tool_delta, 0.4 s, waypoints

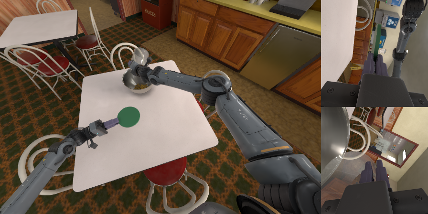R -200 478 619, -57 26 78, -57 -80 -15, 11. L -246 561 236, 90 0 44, 0 -100 0, 7. Base. Head -26 60. Camera 1480, 0 86 51, 100 0 0

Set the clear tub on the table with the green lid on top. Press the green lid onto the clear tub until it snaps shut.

R431518505511506558489 L500500500500500500499 B500500500
